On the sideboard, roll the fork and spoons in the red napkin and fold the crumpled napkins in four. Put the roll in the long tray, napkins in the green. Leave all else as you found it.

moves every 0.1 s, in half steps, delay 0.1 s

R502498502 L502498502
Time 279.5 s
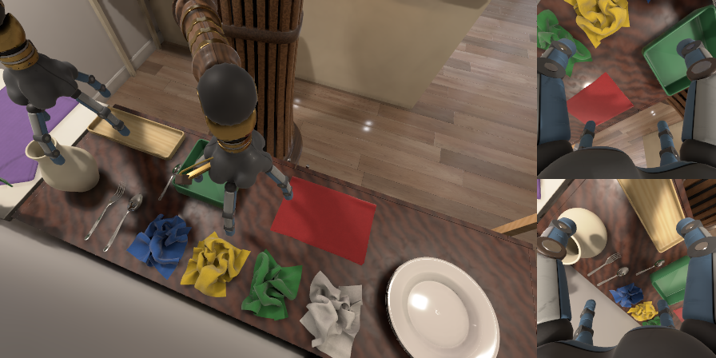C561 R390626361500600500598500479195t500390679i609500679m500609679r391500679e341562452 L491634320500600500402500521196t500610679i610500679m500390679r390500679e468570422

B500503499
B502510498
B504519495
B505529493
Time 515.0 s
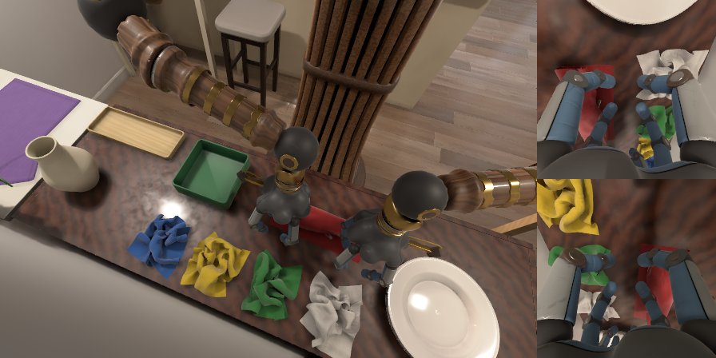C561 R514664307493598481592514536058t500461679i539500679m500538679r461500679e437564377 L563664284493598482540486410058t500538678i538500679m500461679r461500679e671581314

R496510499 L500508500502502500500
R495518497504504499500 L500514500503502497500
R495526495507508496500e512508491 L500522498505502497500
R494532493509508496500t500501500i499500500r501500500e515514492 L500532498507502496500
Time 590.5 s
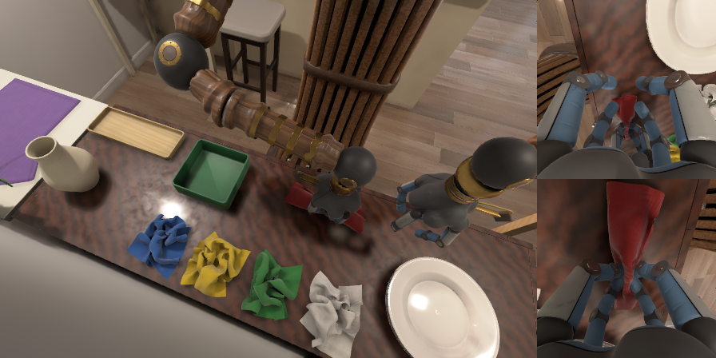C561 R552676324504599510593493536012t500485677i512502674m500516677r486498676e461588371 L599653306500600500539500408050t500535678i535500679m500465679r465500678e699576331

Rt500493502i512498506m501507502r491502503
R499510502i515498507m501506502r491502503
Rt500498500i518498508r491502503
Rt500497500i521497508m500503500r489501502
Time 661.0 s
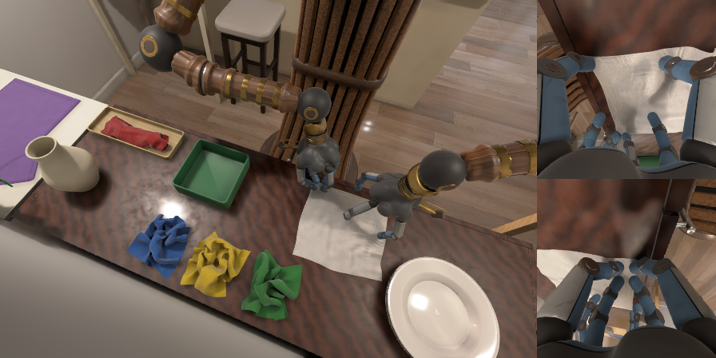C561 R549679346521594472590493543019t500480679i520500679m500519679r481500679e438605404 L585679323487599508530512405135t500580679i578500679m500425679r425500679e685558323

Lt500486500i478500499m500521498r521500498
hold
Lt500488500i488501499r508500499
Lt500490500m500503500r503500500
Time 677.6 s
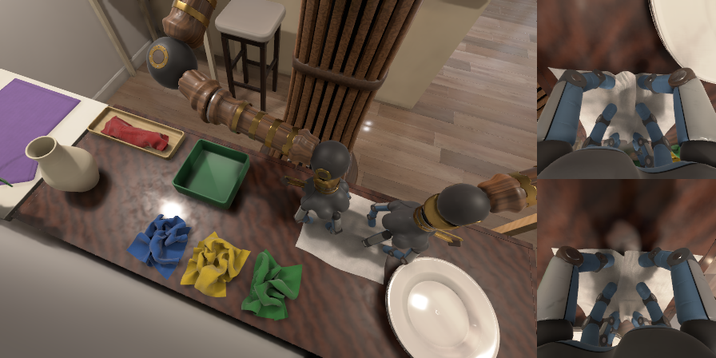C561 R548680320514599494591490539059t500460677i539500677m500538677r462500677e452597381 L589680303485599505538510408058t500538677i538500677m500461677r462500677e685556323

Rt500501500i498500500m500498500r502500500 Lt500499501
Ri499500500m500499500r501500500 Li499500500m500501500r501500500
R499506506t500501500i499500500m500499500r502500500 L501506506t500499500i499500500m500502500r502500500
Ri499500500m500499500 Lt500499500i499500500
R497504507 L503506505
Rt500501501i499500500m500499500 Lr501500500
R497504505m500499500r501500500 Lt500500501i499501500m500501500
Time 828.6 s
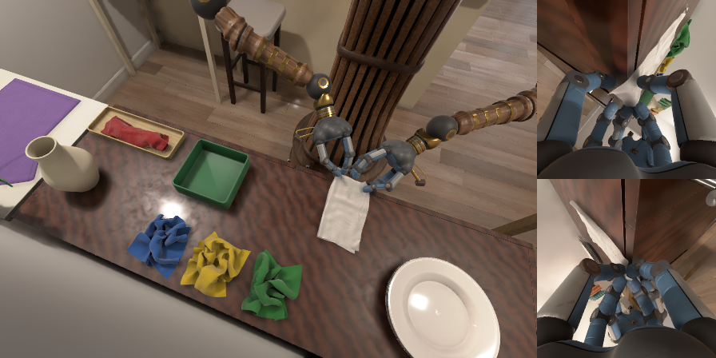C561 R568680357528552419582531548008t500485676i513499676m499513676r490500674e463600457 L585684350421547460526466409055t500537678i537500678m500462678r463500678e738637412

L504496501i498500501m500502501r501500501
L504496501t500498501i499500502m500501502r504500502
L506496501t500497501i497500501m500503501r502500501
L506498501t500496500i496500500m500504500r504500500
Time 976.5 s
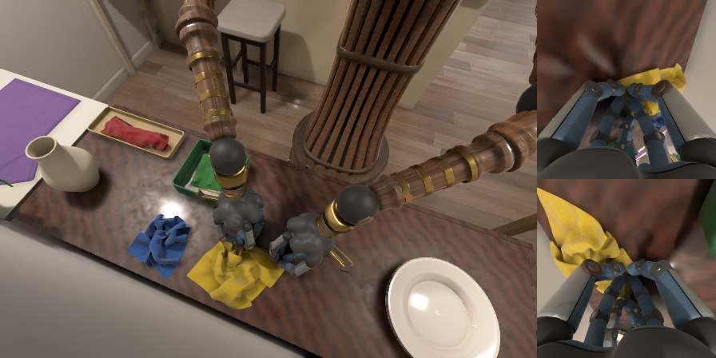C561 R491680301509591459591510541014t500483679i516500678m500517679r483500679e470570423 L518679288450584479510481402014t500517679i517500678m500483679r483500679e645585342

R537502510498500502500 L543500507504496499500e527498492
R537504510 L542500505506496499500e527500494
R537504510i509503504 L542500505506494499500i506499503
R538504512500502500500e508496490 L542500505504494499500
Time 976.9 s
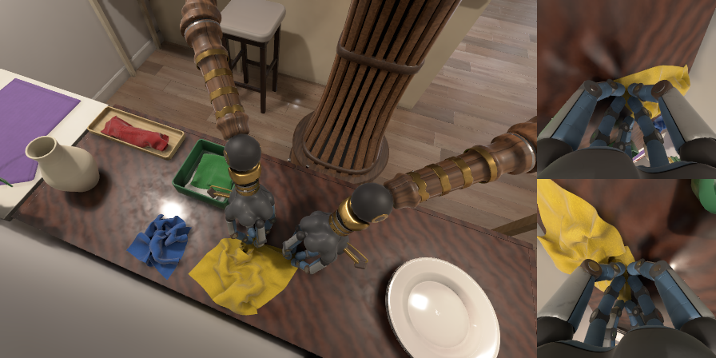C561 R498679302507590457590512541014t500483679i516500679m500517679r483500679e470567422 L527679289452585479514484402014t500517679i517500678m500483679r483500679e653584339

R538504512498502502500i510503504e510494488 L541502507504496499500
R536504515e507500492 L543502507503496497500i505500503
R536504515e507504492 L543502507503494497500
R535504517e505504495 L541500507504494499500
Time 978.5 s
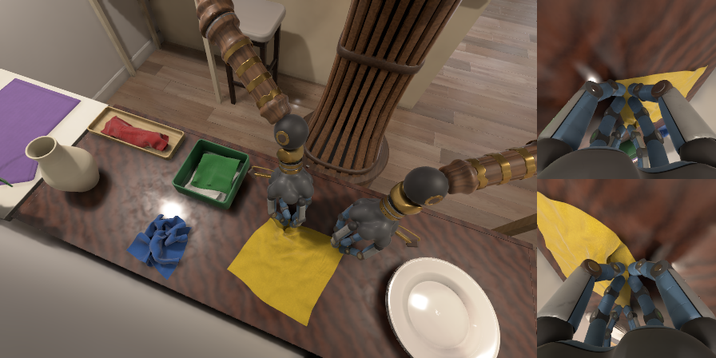C561 R524679316505589456591514540014t500483679i517501679m500517679r483500679e470565423 L561680298459589479529491405014t500517679i516501679m500483679r483500679e685581338

R531504522e503510497 L537502518502496498500i508499504
R530504524498500500500e502512500 L537502518502496500500
R530504526 L539502518502496500500
R528504524 L537502520503496497500
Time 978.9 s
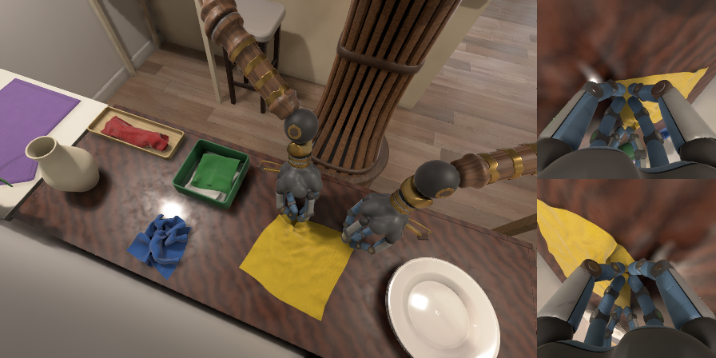C561 R530679321505589455591515540014t500483679i517500679m500517679r483500679e469566424 L569680302460589479532492406014t500517679i516500679m500483679r483500679e693580339

R526504525 L535502521503496497500
R525504527i509503504 L535502519502494500500
R523504530 L533502521502496500500i509499503
R523504530 L532502526502498498500
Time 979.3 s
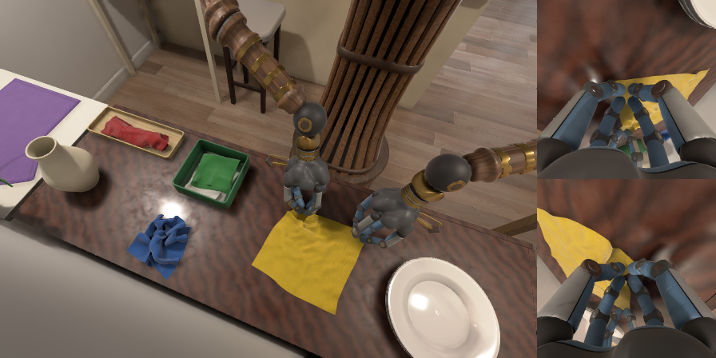C561 R536679326505589455591515540014t500483679i517500679m500517679r483500679e469568425 L577680306462590479535493407014t500517679i516500679m500483679r483500679e700580340

R521504530 L531502528
R519504531 L531504528
R520504533 L529504528e522500507
R520504533 L529502530i508499504e520496506
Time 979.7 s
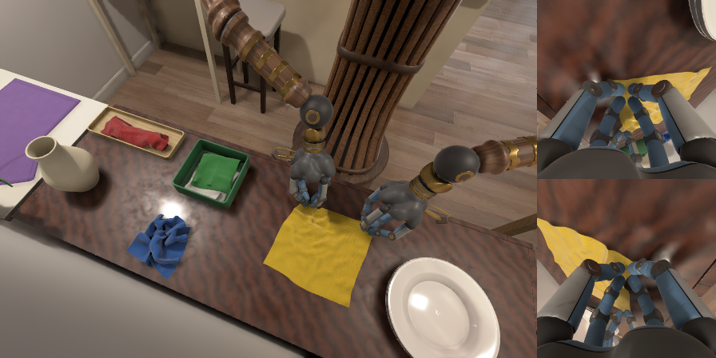C561 R540679332505589455591515540014t500483679i517500679m500517679r483500679e468570427 L584680311463590479536493407014t500517679i517500678m500483679r483500679e707581342

R520504533 L528502533
R519504531 L527502531500500498500
R517504531 L527502531
R519504531 L527502531
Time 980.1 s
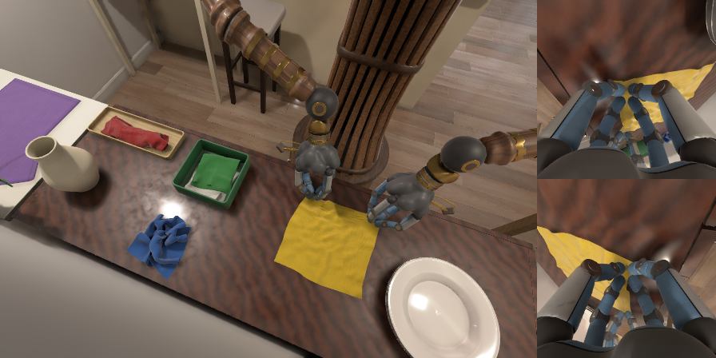C561 R544679337505589455591515540014t500483679i517500679m500517679r483500679e467572429 L589680317463590479536493407014t500517679i517500678m500483679r483500679e713580345

R519504529 L527504531
R516504527 L526504527i508499505
R513504524i509502505 L524502525500500498500
R513504520e502502498 L519502520
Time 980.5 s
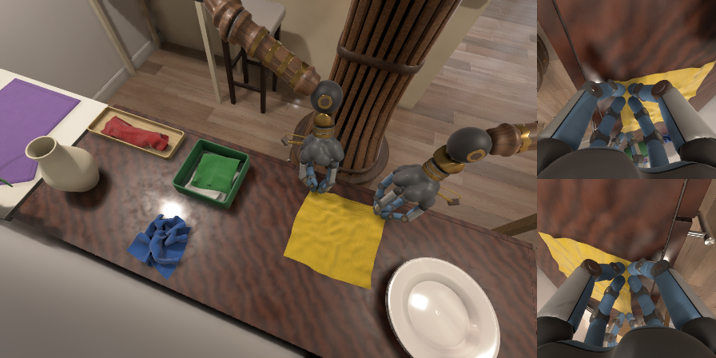C561 R548680344505589455591515540014t500483679i517500679m500517679r483500679e466574431 L596680323463590478536492407014t500517679i516500678m500483679r483500679e720581347

R510504516 L514504517i510499504
R507504511 L509504512
R504504507 L506502509i511498504
hold
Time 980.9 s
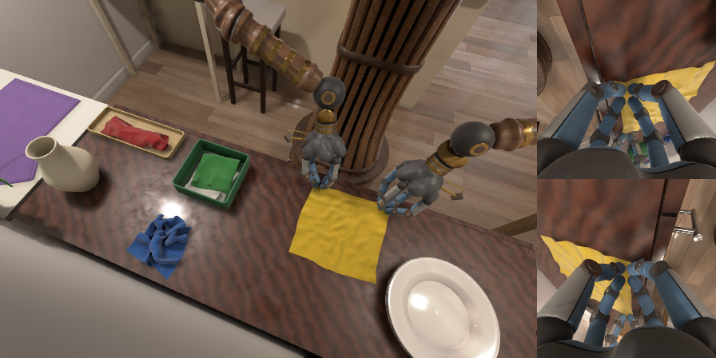C561 R549680347505589455591515539014t500483679i515500679m500517679r483500679e466575431 L599680327464591478536492407014t500517679i515500679m500483679r483500679e723581349

Ri511503505 Li511498504
hold
hold
R501498504 L500500502
R500494502i512503505 L500496502i510499505
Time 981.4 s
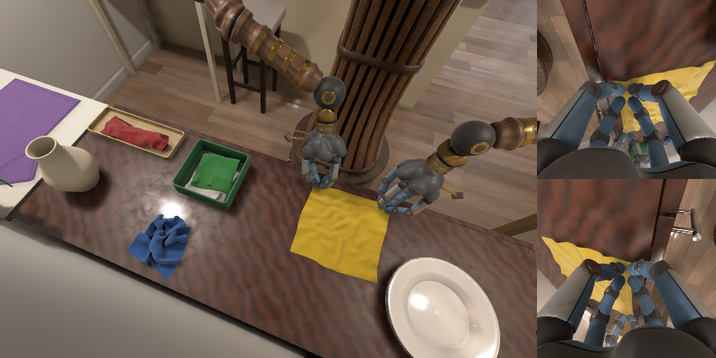C561 R550680347505589455591515540014t500483679i515500679m500517679r483500679e466575431 L599680327464591478536492407014t500517679i517500679m500483679r483500679e723581349

R500490500i511503504 L500490500
R502486498t500499500i510502503m500501500r499500500 L498486498t500501500i509500504m500499500r499500500
R501484487503498497500 L490484494502500500500i507500502
R501486475505498495500t500498500i502499499m500502500r498500500 L483484487t500502500i504501500m500498500r498500500
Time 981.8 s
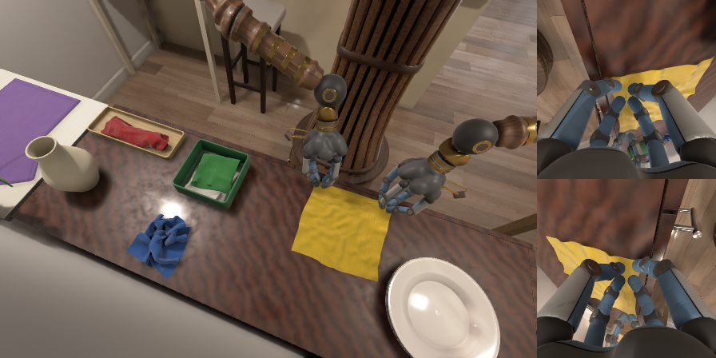C561 R550678347505589455591515540014t500483679i524503682m500517679r483500679e466573431 L599678327464591478536492407015t500517679i524499682m500483679r483500679e723580349

R501490469507500494500i494497497 L478488482i495501497
R499494467507500494500t500498500i493497496m500502500r498500500 L476494483502500498500t500502500i493501496m500498500r498500500
R499498469505498495500 L480500484t500501500
R499502476505498495500 L485506487
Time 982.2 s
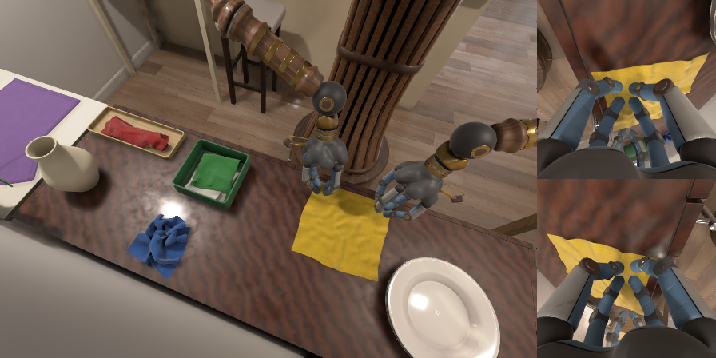C561 R550676339510591460591508541019t500481679i521500680m500519679r481500679e468569426 L594676323465592480536493407019t500519679i522500680m500481679r481500679e718577346

R498508484 L492510492
R498514492 L497512495
R500514498 L498512498
R498510500 L498510500
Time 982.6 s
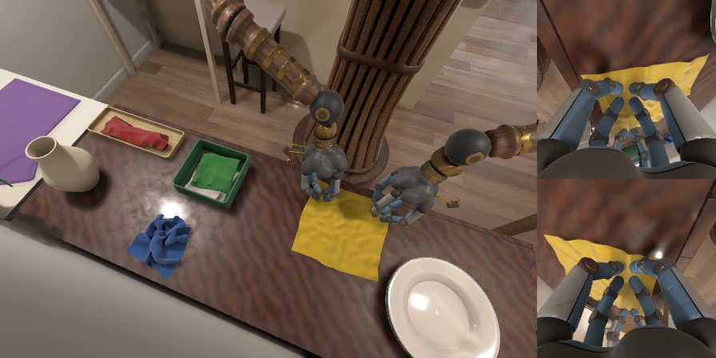C561 R550678336511592462591506542020t500480679i520500679m500520679r480500679e469569424 L593678321465592480536493407020t500520679i520500679m500481679r480500679e715579345

R500508500 L500506502
R500504502 L500502502
R501500506 L501502504
R502500508 L502500508
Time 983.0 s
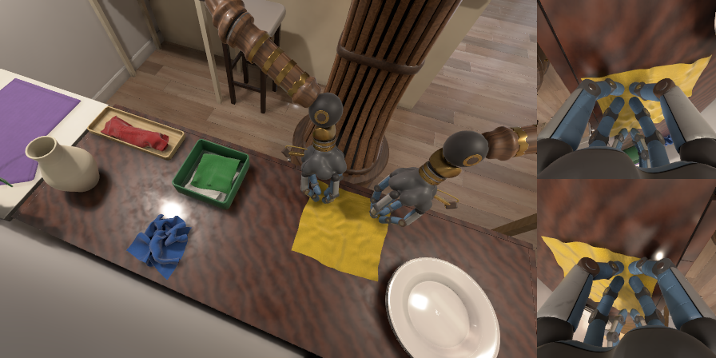C561 R549680336511592462591506542020t500480679i519500678m500520679r480500679e470570424 L593680321465591480536493407020t500520679i519500678m500481679r480500679e715580345

R505500513 L503500512
R508500519i502501502 L505500515i502499502
R510500525 L509500521i503499502
R510500528i503501502e498500502 L510500525
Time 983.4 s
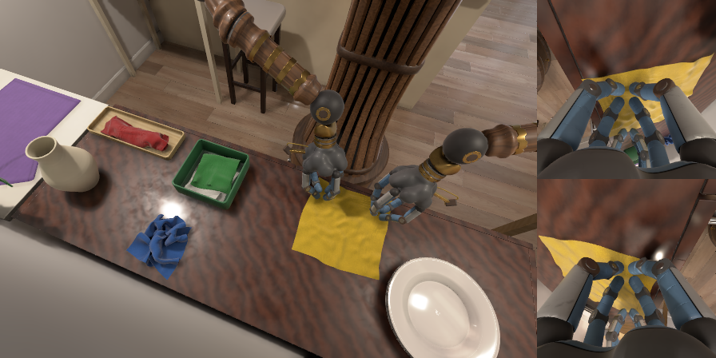C561 R551680339511592462591506542020t500480679i518500678m500520679r480500679e469571425 L593680323465591480536493407020t500520679i518500678m500481679r480500679e716580346

R510500528i504501502 L510500526i504499502
R510500526 L510500525
R510500525i505501502 L507500523i505499502
R507500521 L506500517
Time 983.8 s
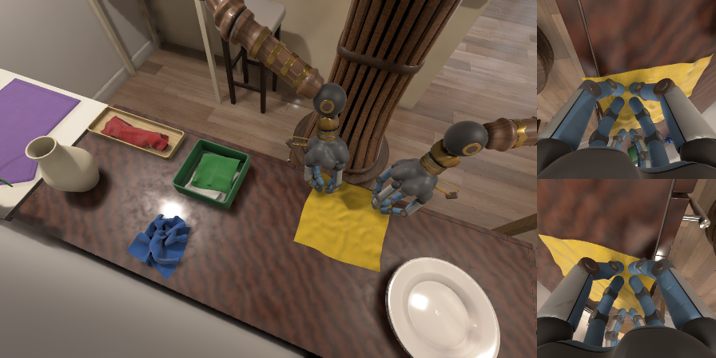C561 R553680344511592461591506542020t500480679i518500678m500520679r480500679e468571427 L596680328465591480536493407020t500520679i518500678m500481679r480500679e718581347

R505500515i505501502 L505500511i506499502
R504502509i505501502 L504500507
Ri505501502 Li506499503
Ri506501502
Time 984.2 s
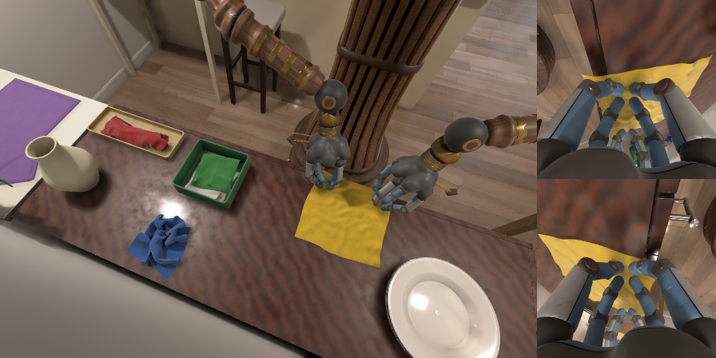C561 R554680347511592462591506542020t500480679i518500678m500520679r480500679e468572428 L596680330465591480536493407020t500520679i519500678m500481679r480500679e720582348

hold
Ri507501503 Li506499503
R500500502 L500502502
R501500504 L501502504i507499503
R501500506i507501504
R500500508 L503502505
R498500511i507501504 L504500509
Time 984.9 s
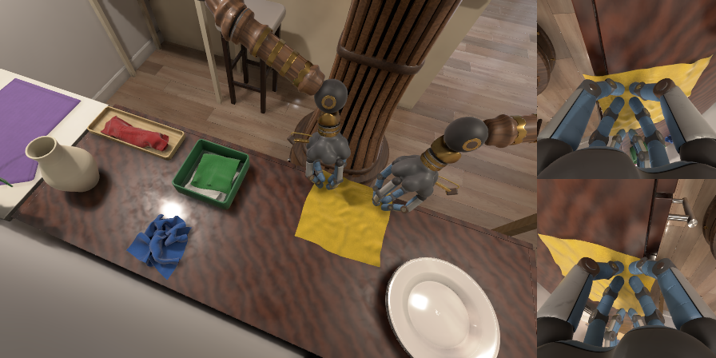C561 R554680348511592462591506542020t500480679i519500678m500520679r480500679e467572428 L597680331465591480536493407020t500520679i518500678m500481679r480500679e720582348

R498502511i508501503 L504500507i508499504
L501502506
R499502504 L501502504i508499504
hold
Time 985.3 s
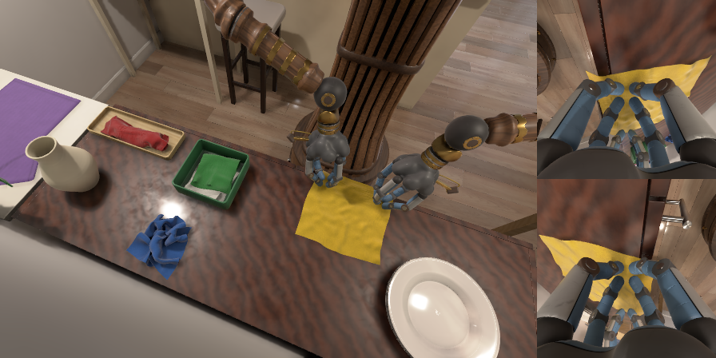C561 R554680349511592462591506542020t500480679i519500678m500520679r480500679e467572429 L597680332465591480536493407020t500520679i519500678m500481679r480500679e721582349

hold
R498496500i508500504 L500496502i509498504
R500490502 L500492502
R501484504 L501484504
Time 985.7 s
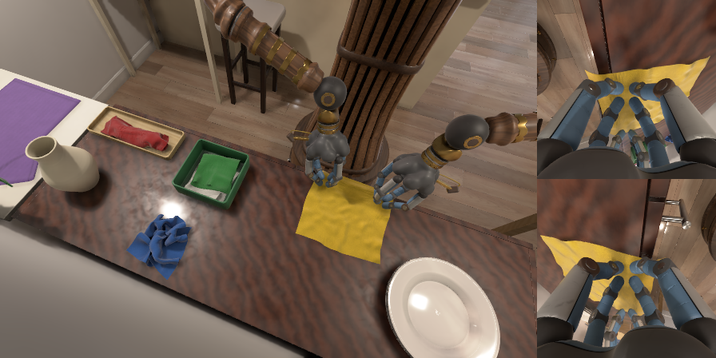C561 R554679349511592462591506542020t500480679i521501680m500520679r480500679e467572429 L597679332465591480536493407020t500520679i521499680m500481679r480500679e721582348

R501480506498500502500t500498500i507500502m500503500r498500500 L501480506t500502500i508500502m500497500r498500500
R507482513493500508500i500500499 L503482514492498500500i501501499
R513486522489502513500t500498500i497500497r497500500 L507486523483498498500t500502500i496501497r498500500
R518492527485504518500t500496500i498500497m500503500r496500500 L511492530477498497500t500504500i497501497m500496500r496500500
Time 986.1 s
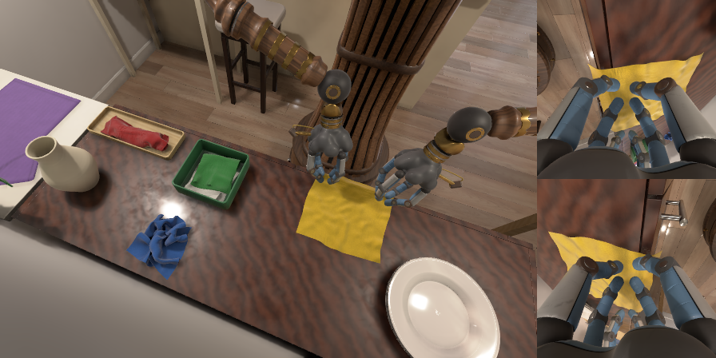C561 R555675351508591459590511541024t500478679i527500681m500522679r479500679e466570429 L598676334466591476537489408024t500521679i527499681m500478679r479500679e722581349

R521494528485504518500t500497500i499500498r497500500 L511494532475498497500t500503500i498501498m500498500r497500500
R521496528485502518500t500495500i503500499m500505500r495500500 L511496532477498497500t500505500i503500499m500495500r495500500
R519496529484502520500t500498500i502500500m500503500r497500500 L511496532477496497500t500502500i502500500m500497500r497500500
R519498531484502520500t500495500i505500500m500506500r495500500 L509496533477496497500t500505500i506500500m500494500r494500500
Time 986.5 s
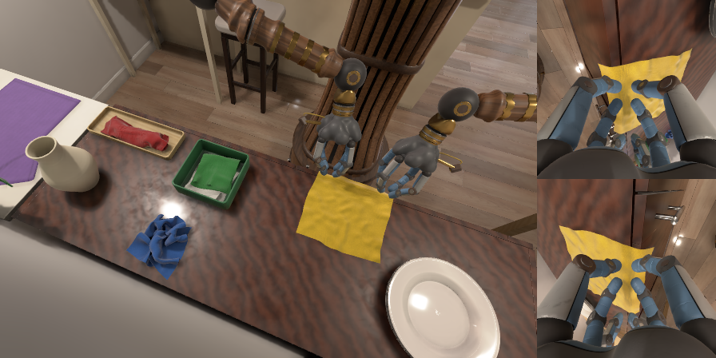C561 R558674357495586449589528537032t500474679i526500678m500525678r475500679e470576426 L601674340468586459538472412032t500526679i525500679m500475679r475500679e722587351

R519498529485502518500t500498500i503500500m500503500r497500500 L509498533477498497500t500502500i503500500m500497500r497500500
R518502527485504518500t500494500i506500500m500506500r494500500 L509502531477498499500t500506500i506500500m500494500r494500500
R516506525483504516500t500498500i503500500m500503500r497500500 L508506529478498501500t500502500i502500500m500497500r497500500
R515514521482502512500t500494500i506500500m500506500r494500500 L506514525480498502500t500506500i506500500m500494500r494500500
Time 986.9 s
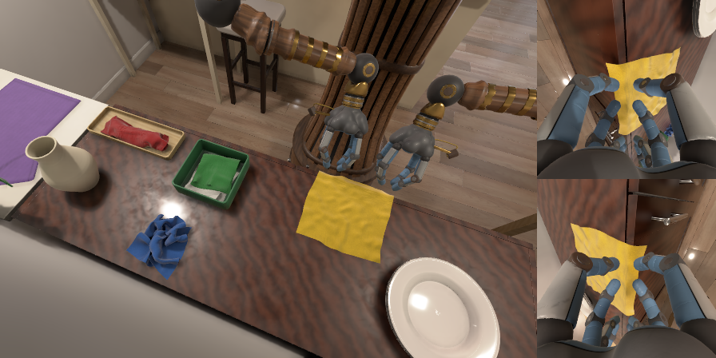C561 R562674362483578439584543531042t500469679i531500678m500531678r470500679e476583420 L603674346469577444539457419042t500531679i530500679m500469679r470500678e720594353

R513520520483500508500t500498500i503500500m500503500r497500500 L505520521481498506500t500502500i503500500m500497500r497500500
R510526518483500506500t500494500i506500500m500506500r494500500 L502526520481498508500t500506500i506500500m500494500r494500500
R507528515483500506500t500498500i503500500m500503500r497500500e526532490 L502528518483500508500t500502500i503500500m500498500r497500500
R506528509485500505500t500496500i504500500m500504500r495500500 L500528510487500505500t500505500i505500500m500495500r495500500
